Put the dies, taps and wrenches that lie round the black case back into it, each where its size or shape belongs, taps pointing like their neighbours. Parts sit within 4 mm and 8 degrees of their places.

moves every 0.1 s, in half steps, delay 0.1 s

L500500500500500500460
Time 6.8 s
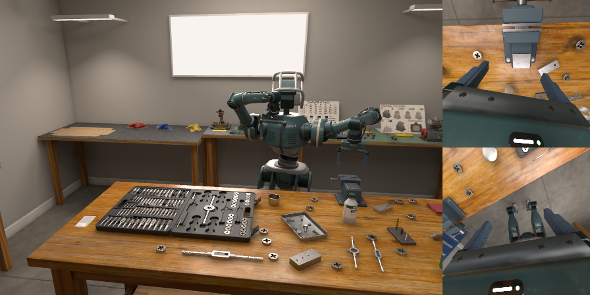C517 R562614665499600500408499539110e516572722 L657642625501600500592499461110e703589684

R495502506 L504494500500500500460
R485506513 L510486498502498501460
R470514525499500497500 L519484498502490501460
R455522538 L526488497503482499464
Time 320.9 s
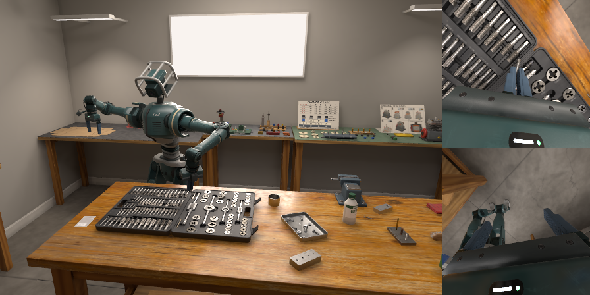C517 R280632772500600500420500560110e280603842 L451673629488595528592500540005e493605678

L439498470502538501500e412440443
L440498468500536500500e410454451
L444502473500532500500e417474459
L450502475502530501500
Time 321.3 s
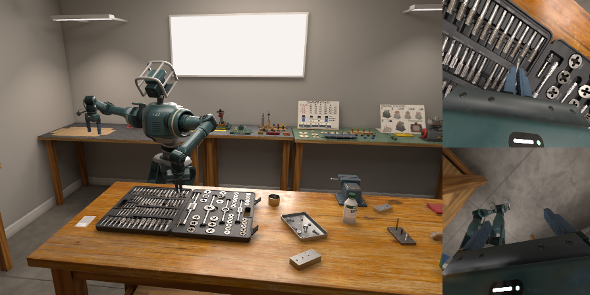C517 R280632772500600500420500560110e280603842 L437673623496595533599499513005e474592665

L455502478502528501500
L461504481500524500500
L468508484500518500500e448500483
L473510487500512500500e442488487
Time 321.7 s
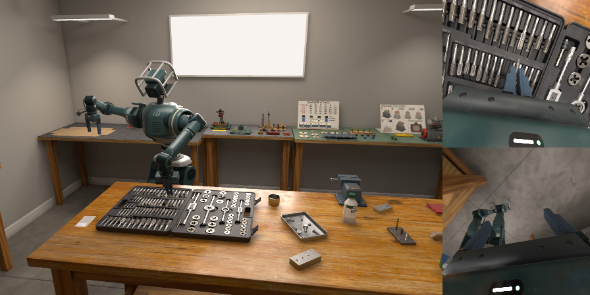C517 R280632772500600500420500560110e280603842 L428674618503594534600499492005e460591659

L482510491500508500500e453486492
L491510496e470492497
L499508497e485496499
L501504498
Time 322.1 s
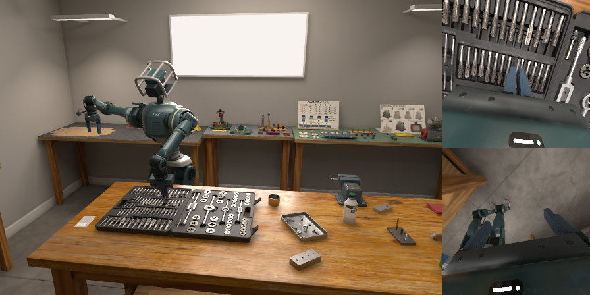C517 R280632772500600500420500560110e280603842 L423677616506594534599500485005e450590657

hold
hold
hold
L500492500
L501480503
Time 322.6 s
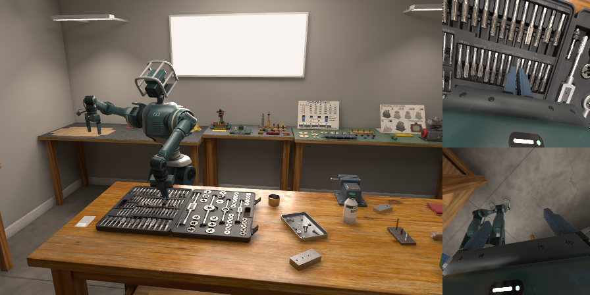C517 R280632772500600500420500560110e280603842 L423677616506594534599500485005e449589657

L503468513
L505462527
L507470548
L508486566
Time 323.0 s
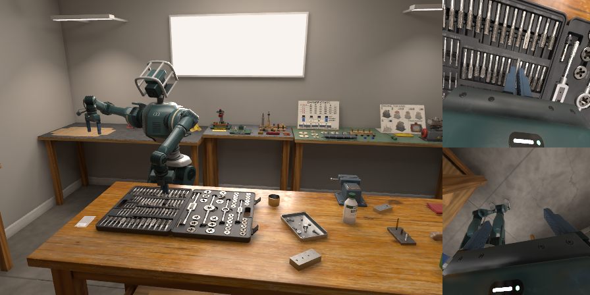C517 R280632772501600500420500560110e280603842 L424671618505594534599500485005e453585659

L508502566
L507510555
L505516531
L501516512
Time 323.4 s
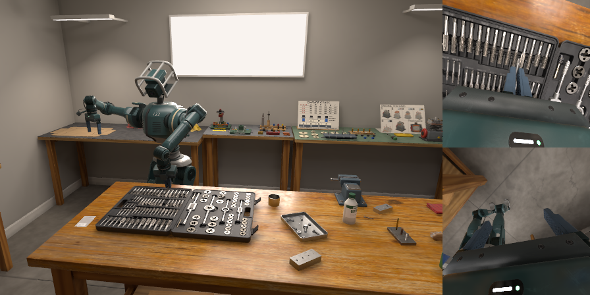C517 R280632772501600500420500560110e280603842 L425671632505594533599500485005e463579664

L501512503
hold
hold
hold
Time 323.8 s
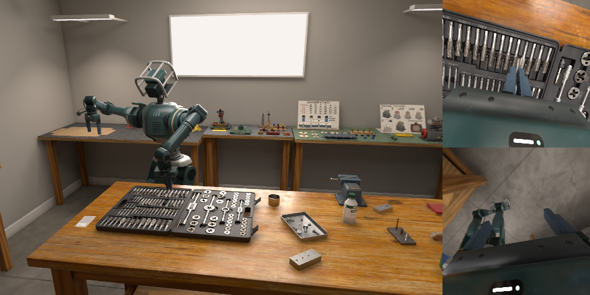C517 R280632772500600500420500560110e280603842 L425673633505594534599500485005e463580663

B504499500
B515494499
B529488498
B538484498
B537485498
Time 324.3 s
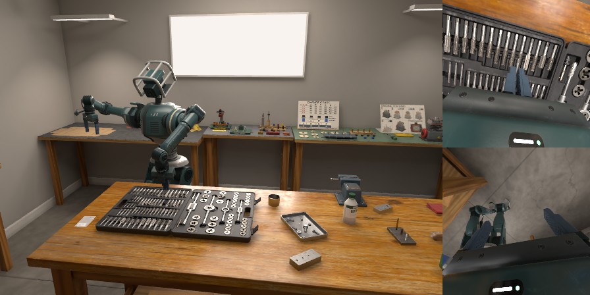C517 R275632769500600500420500560110e274603839 L420673630505594533599500485005e457580660

B525489498
hold
hold
hold
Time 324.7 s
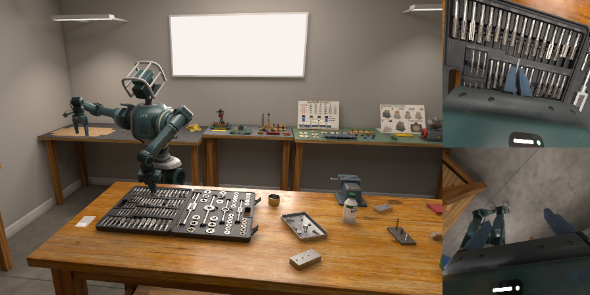C517 R263633763501600500421501561110e264603833 L407673623506594534599499484005e445580653

hold
hold
hold
hold
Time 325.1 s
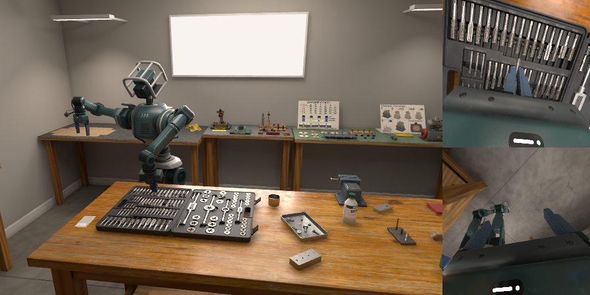C517 R264633763501600500420500561110e265603834 L409673624506594534599500484005e446580654

L503492499
L506484496
L521482488
L537486480
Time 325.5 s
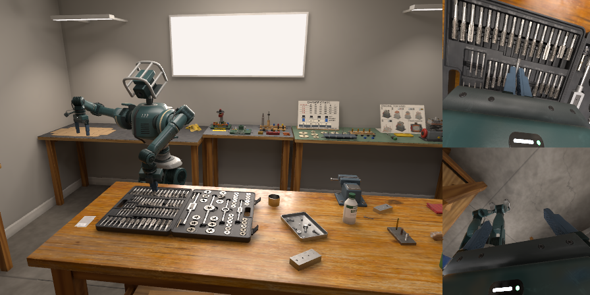C517 R264632763501600500420500561110e265603834 L409671623506594534599500484005e447579654

L547494472
L551506469500500500500
L544520475
L530530484
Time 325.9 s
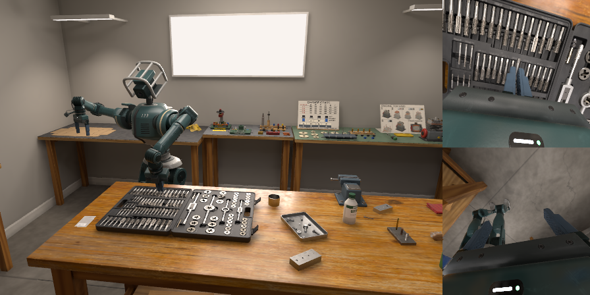C517 R264632763500600500420500561110e265603834 L420670617505594534599500484005e451583655

L516530490
L504528495
L500520500
L500512500
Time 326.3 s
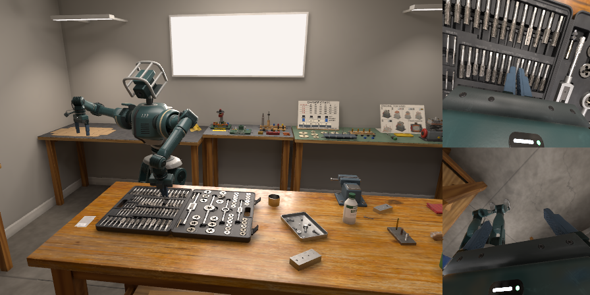C517 R264632763500600500420500561110e265603834 L423676616506594534599500484005e451585654

L500506500
hold
hold
hold
hold
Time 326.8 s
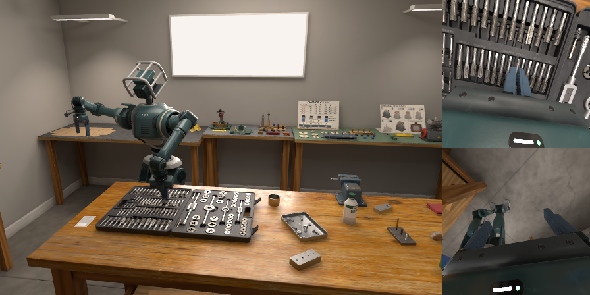C517 R264632763500600500420500561110e265603834 L423678616505594534599500484005e450586653

L497506501
L496512500
L497514501
L500512500
L500510500
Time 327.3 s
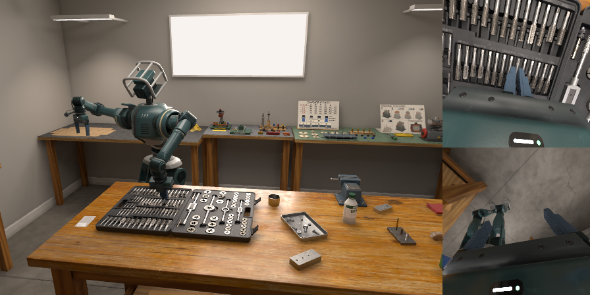C517 R264632763500600500420500561110e265603834 L422680616506594534599500484005e449587653

L500510500
hold
hold
hold
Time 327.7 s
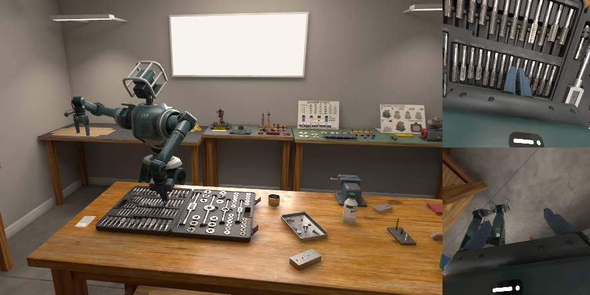C517 R264632763500600500420500561110e265603834 L422682616506594534599500484005e449588652

L500500500500500500510
L500500500501500498508
hold
hold
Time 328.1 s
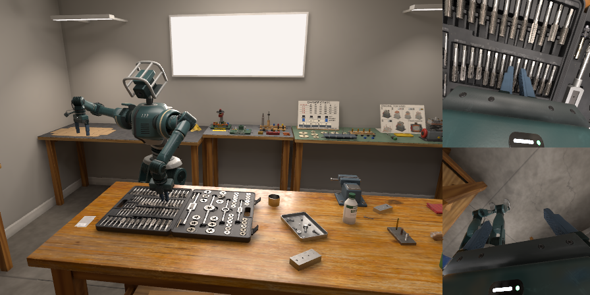C517 R264632763500600500420500561110e265603834 L422682616506594534599499484013e448588652

L501500498
L501498494
L498496490499500502487
L497496492
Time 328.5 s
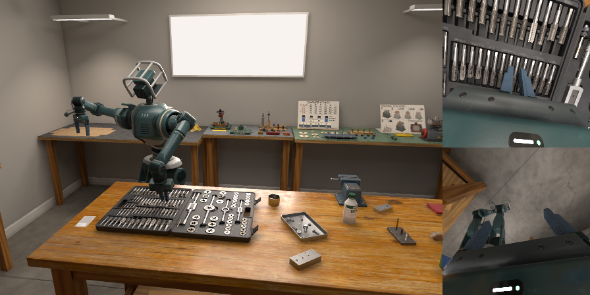C517 R264632763500600500420500561110e265603834 L422681615506594534599499484009e448588652

L498498495
L500502496
L501506498
L500508500
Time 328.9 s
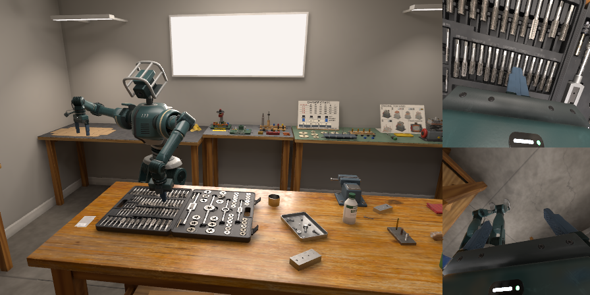C517 R264632763500600500420500561110e265603834 L422681614506594534599500484000e447588651

L500510500
L500510500
L500508500
hold
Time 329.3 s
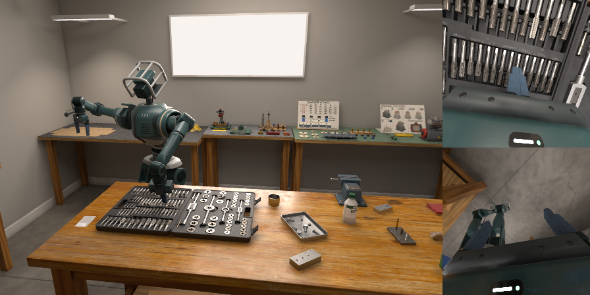C517 R264632763500600500420501561110e265603834 L422682614506594534599500484000e447589651

hold
L500502500
L500494500
L502482501500498500500
L507474504500496500500
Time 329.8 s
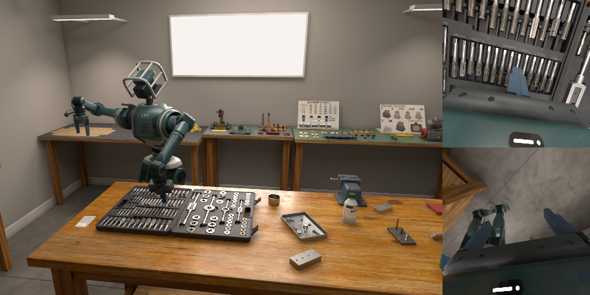C517 R264633763501600500420500561110e265603834 L422682614506594534599500484000e447589651

L524472510500490500500
L544476515499482502528
L563484522499474502500
L574490527500468500500
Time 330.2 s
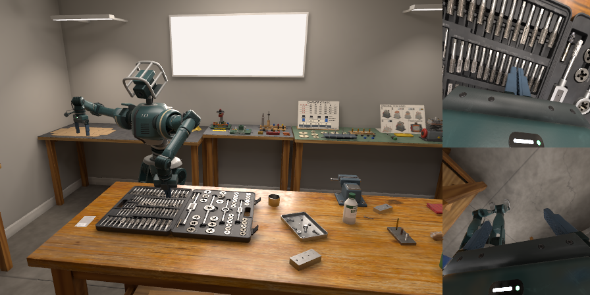C517 R264632763501600500420501561110e265603834 L429676616501594533600500495007e454586655

L574496527498466499500e575510548
L568500525498468499500e564510547
L568502525498468499500e551500545
L572500526498466499500e535478542
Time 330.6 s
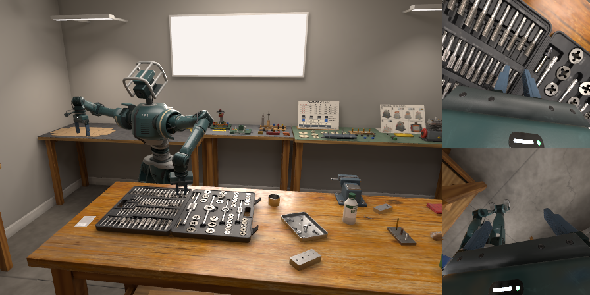C517 R264632763501600500420501561110e265603834 L444675622493595531598500519028e471588666

L576498526498466499500e518460536
L581498526499466497500
L582500529499464497500
L582500529498464499500
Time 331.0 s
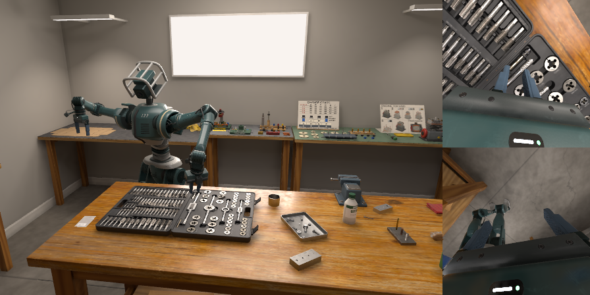C517 R264632763501600500421501561110e265603834 L461675628486595527590500544028e476582674

L582500529498464499500
L580500528499464497500
L578502527499464497500
L580502528499464497500
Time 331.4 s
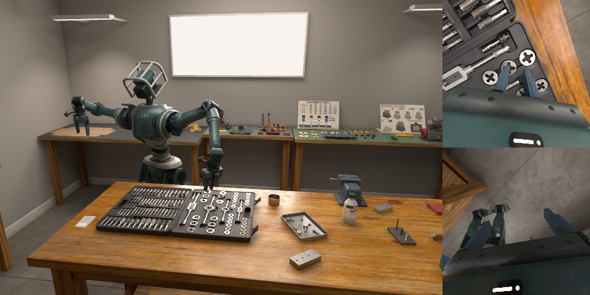C517 R264632763501600500420501561110e265603834 L478675634480596521574500567028e478577680

L580500528499464497500
L580500528499464497500
L578500527499466497500
L576500526499466497500
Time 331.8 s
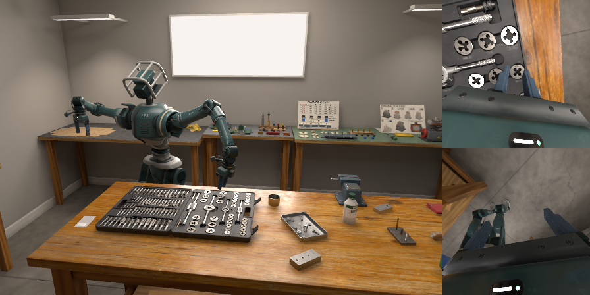C517 R264632763501600500420501561110e265603834 L497675641476596514551500586028e482576686

L571502524499468497500e508508506
L565502523499472497500e508510502
L556504521501474498500
L549506518501478498500
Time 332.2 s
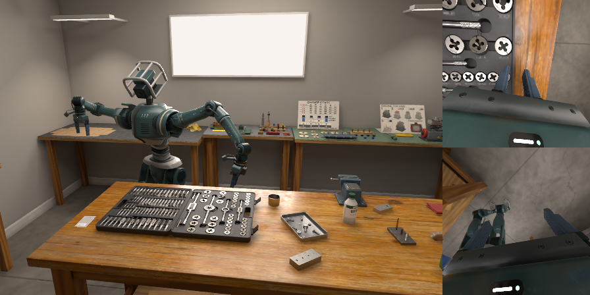C517 R264632763501600500420500561110e265603834 L510675646476597508532500595028e483578687

L542508514499482497500
L535508511499486497500
L522512509500492500500
L511514505500496500500
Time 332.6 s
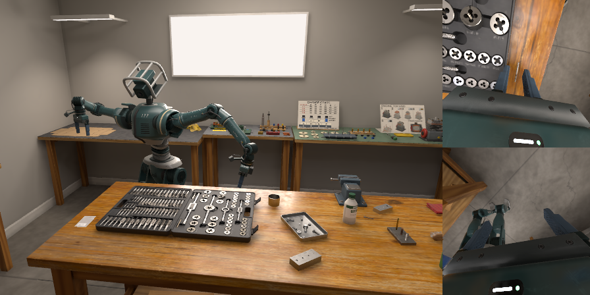C517 R264632763501600500420501561110e265603834 L519677649476597505520500598028e485581687

L504510500
L502506501
hold
L500500500
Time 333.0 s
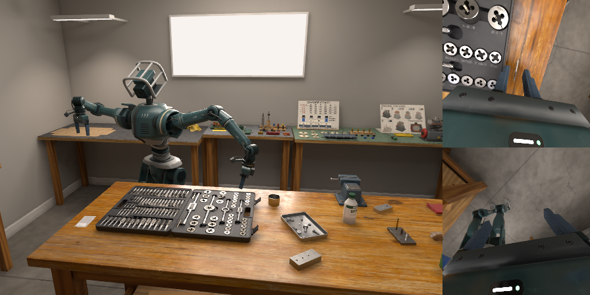C517 R264632763501600500420500561110e265603834 L520679649476597504519500598028e486583687

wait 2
L499502502500500500489
L496514503503496499500
L496526505503494499500
L496528505
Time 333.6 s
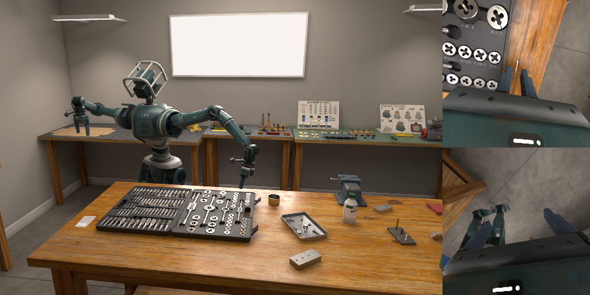C517 R264632763500600500420500561110e265603834 L520680649476597505518500598017e486584687

L499522502500498500500
L500518500
L500518500
L500518500
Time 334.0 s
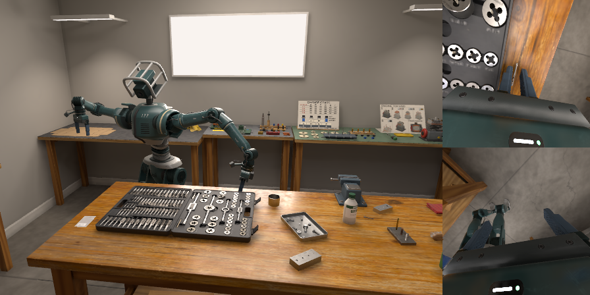C517 R264632763500600500420500561110e265603834 L519685650476597505516499599017e486587685

L500518500
hold
L500504500
hold
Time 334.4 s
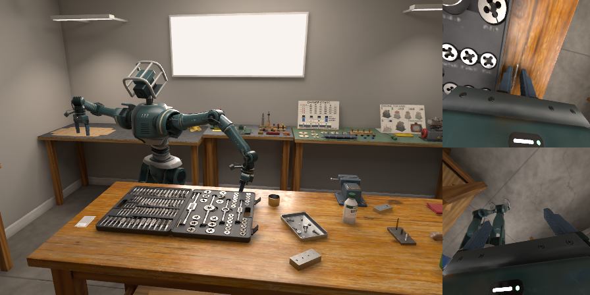C517 R264632763500600500420500561110e265603834 L519689650476597505516499599017e486589685

L500500500500500500483
hold
hold
hold
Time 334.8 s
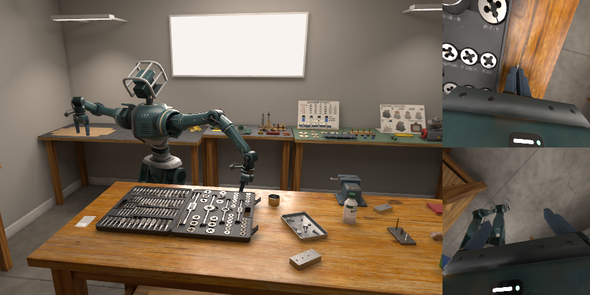C517 R264632763500600500420500561110e265603834 L519689650476597505516499599003e486589685

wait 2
L500490500
L500480500498500499500
L502462501
L500450500
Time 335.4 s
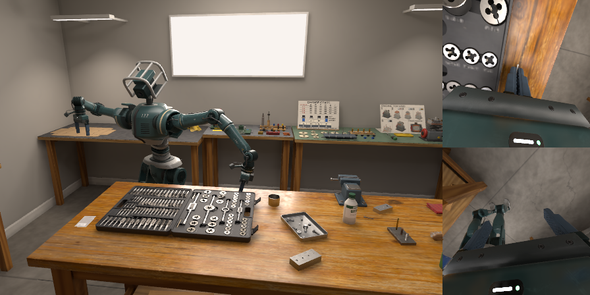C517 R264632763500600500420500561110e265603834 L519687650476597504516499599003e486587685

L500444500499500502500
L499448502
L500458500
L500474500
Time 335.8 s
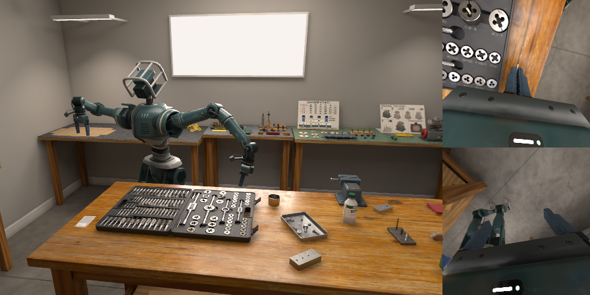C517 R264632763500600500420500561110e265603834 L519676650476597504516500599003e485580689

L500488500
hold
L500500500
hold
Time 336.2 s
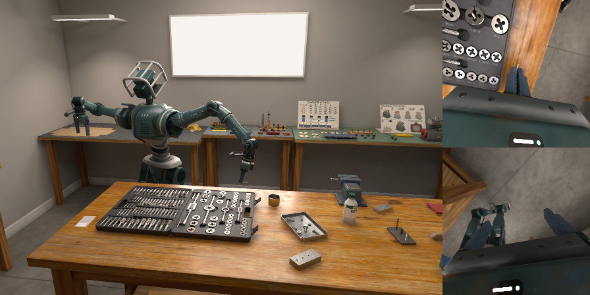C517 R264632763500600500420500561110e265603834 L519672650476597504516500599003e485578690

B499500499
B496502492
B490505478
B483509462
B476512448
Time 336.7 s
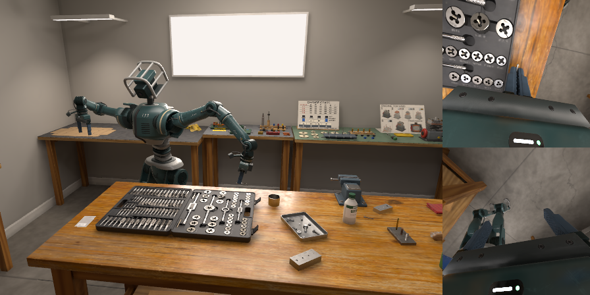C517 R266633770501600500423500564110e268603838 L516672645476597505520500598003e484578688

B472514438
B469516432
B468517430
B469517431
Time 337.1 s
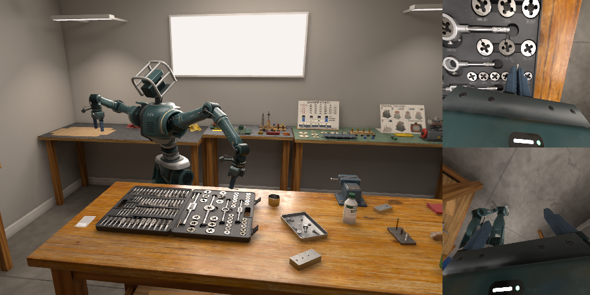C517 R282633798501600500437501577110e295603862 L504672628477597509538500592003e481578676

B471515436
B475513445
B481510458
B488506473
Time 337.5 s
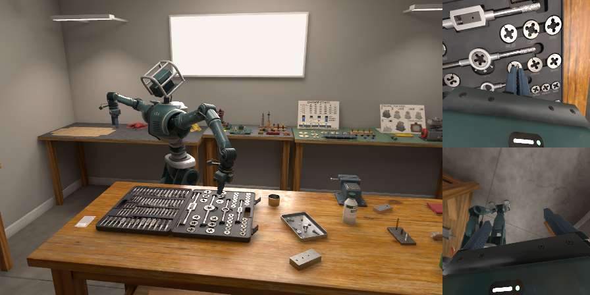C517 R302632821500600499452501588110e328603883 L489672613479597513555500584003e475578664

B495502488
hold
hold
hold
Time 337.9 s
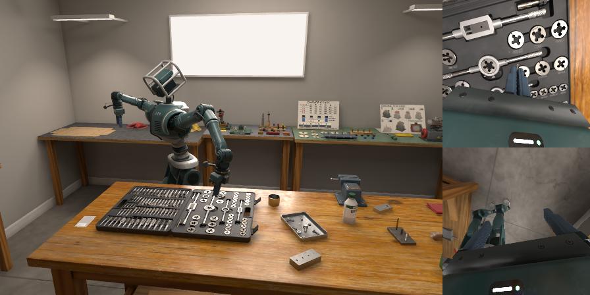C517 R306632824500600500455501589110e338603887 L486672611480597514557500582003e473578661

hold
hold
hold
L493490501
L482482505
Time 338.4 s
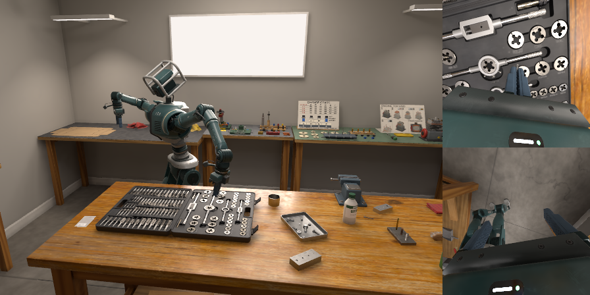C517 R306632824500600500455500589110e337603887 L486672611480597514557500582003e472577662

L460482509500504500500
L434488512502512501500
L412492515502520501500
L399496519501528503500
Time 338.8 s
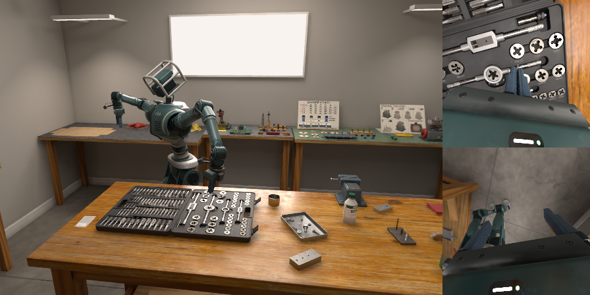C517 R306632824500600500455500589110e337603887 L477669613480597515561500579003e471572663

L394498521503532504500
L392500520503532504500
L392500520504532502500
L392500520504534502500e467492486
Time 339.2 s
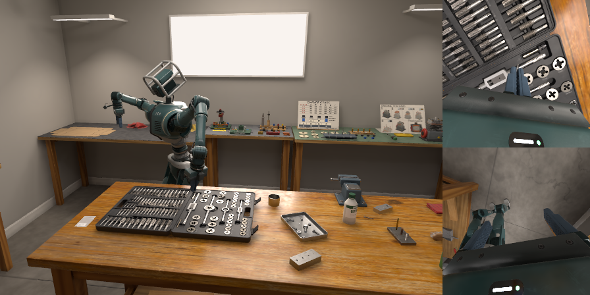C517 R306632824500600500455500589110e337603887 L455668617483596521577500564003e466567663

L392500520503534504500e466496483
L392500520503532504500
L395498519504532502500
L395500519504532502500
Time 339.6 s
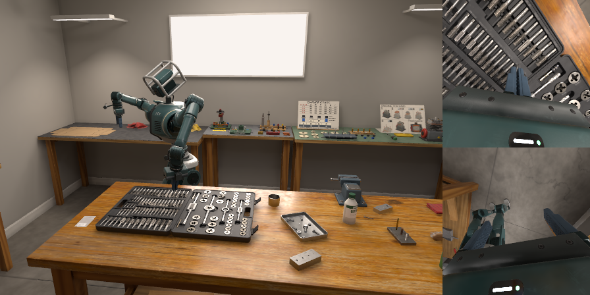C517 R306632824500600500455500589110e337603887 L431668621488596527591500542003e459566659

L394500521504532502500e460516473
L392500520502532501500e453518473
L392500520502532501500e449524473
L395500519503532504500e442524474
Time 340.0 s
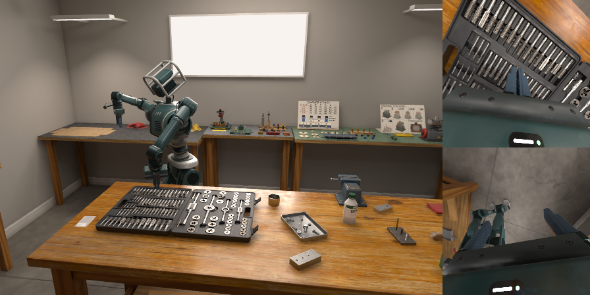C517 R306632824500600500455500589110e337603887 L408668625495595531598499519003e450570654

L403500517504530502500
L411504514502526501500
L424512514501522503500
L438518512501520503500
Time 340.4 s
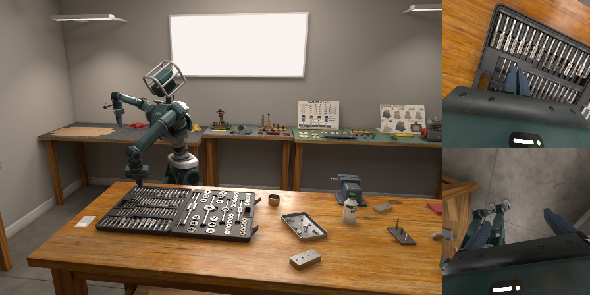C517 R306632824500600500455500589110e337603887 L387669629502594533600499497003e435575648

L458526508502516501500
L475532506502510501500
L488528501
L496518498499502502500
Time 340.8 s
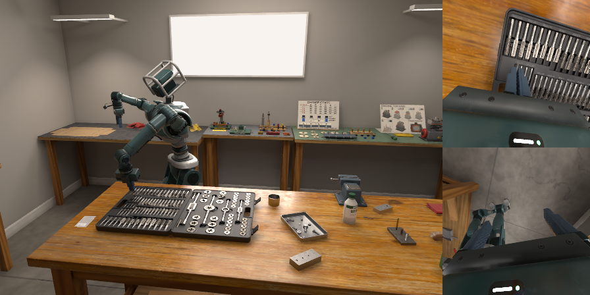C517 R306632824500600500455500589110e337603887 L377675631506594534599500485003e425579646

L500510500
hold
hold
hold
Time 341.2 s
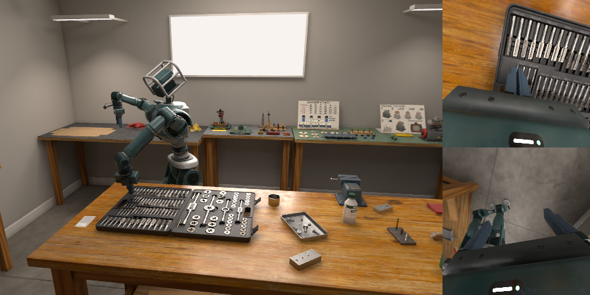C517 R306632824500600500455500589110e337603887 L377677631505594534599500484003e424580646

hold
L505512494500500496500
L508522488
L506522492
L502516496
